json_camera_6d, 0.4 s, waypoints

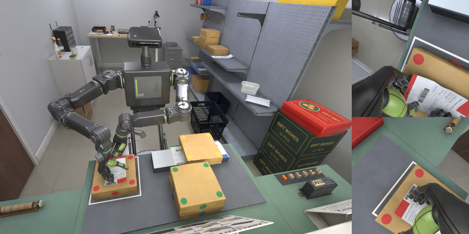R -271 269 823, 60 61 51, -76 64 13, 78, tips 15 -1 125, 21 92 125, 4 92 125, -12 92 122, -27 96 107. L -314 218 907, -40 90 -17, 10 -14 -99, 24, tips 15 -27 124, 21 -65 124, 4 -67 125, -13 -63 122, -29 -64 110. Base. Camera 1612, 6 -82 -57
{"right": {"position": [-0.271, 0.269, 0.823], "rotation": [0.248, 0.469, -0.848, -0.760, 0.637, 0.130], "gripper": 0.078, "thumb": [0.015, -0.001, 0.125], "index": [0.021, 0.092, 0.125], "middle": [0.004, 0.092, 0.125], "ring": [-0.012, 0.092, 0.122], "little": [-0.027, 0.096, 0.107]}, "left": {"position": [-0.314, 0.218, 0.907], "rotation": [0.913, 0.407, 0.030, 0.096, -0.142, -0.985], "gripper": 0.024, "thumb": [0.015, -0.027, 0.124], "index": [0.021, -0.065, 0.124], "middle": [0.004, -0.067, 0.125], "ring": [-0.013, -0.063, 0.122], "little": [-0.029, -0.064, 0.110]}, "base": [0.000, 0.000, 0.000]}

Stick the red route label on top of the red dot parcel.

{"right": {"position": [-0.271, 0.272, 0.826], "rotation": [0.247, 0.469, -0.848, -0.755, 0.642, 0.135], "gripper": 0.082, "thumb": [0.015, -0.001, 0.125], "index": [0.021, 0.096, 0.125], "middle": [0.004, 0.098, 0.126], "ring": [-0.012, 0.098, 0.122], "little": [-0.027, 0.096, 0.107]}, "left": {"position": [-0.315, 0.215, 0.909], "rotation": [0.911, 0.411, 0.024, 0.089, -0.140, -0.986], "gripper": 0.030, "thumb": [0.015, -0.024, 0.124], "index": [0.021, -0.070, 0.125], "middle": [0.004, -0.069, 0.125], "ring": [-0.013, -0.070, 0.122], "little": [-0.028, -0.070, 0.110]}, "base": [0.000, 0.000, 0.000]}
